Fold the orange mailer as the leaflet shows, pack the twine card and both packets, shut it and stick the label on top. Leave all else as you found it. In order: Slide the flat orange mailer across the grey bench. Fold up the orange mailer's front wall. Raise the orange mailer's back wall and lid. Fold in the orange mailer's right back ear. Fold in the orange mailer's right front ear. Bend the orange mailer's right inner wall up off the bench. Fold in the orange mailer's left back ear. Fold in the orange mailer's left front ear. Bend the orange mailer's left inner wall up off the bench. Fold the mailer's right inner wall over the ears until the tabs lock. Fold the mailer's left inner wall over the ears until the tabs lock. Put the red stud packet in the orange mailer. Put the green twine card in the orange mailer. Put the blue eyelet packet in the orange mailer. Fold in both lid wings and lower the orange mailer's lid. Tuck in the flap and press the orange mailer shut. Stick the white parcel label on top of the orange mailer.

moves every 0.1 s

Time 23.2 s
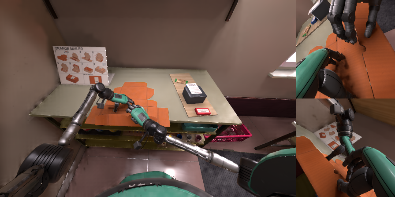C546 R478621333452572551452430553034t517527623i521576625m504576625r488577622l472579609e590596260 L464633352501600502403502477096t516513623i521394624m506391625r487393622l472396602e429589267 E493544

R501508510500501499500t489481501 Lt504497501m502507503
R500499507498501497500t489480501 L498514500m501508503
R499490499496501495500t488479500 L498513501t503497501m501509503
R499489480495500494500t489480500 L498513502t503497501m500510503
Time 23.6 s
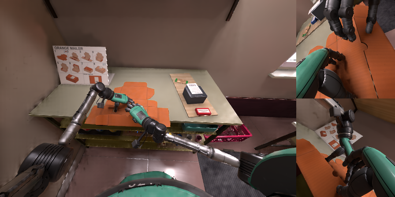C547 R478617331456576548449435556050t510511625i521576625m504576625r488577622l472579609e591594263 L465633351501600502403502478096t518513623i521394624m508390625r487393622l472396602e429588267 E493544

R500492465493500493500 L499512502t501496501
R502492470490500491500t498496500e508489513 L499512502m498510503
R504490486487499488500t506507500 L498511502t498495501m497510503
R507489501485499487500t509512500 L498508502t497494502m497510503
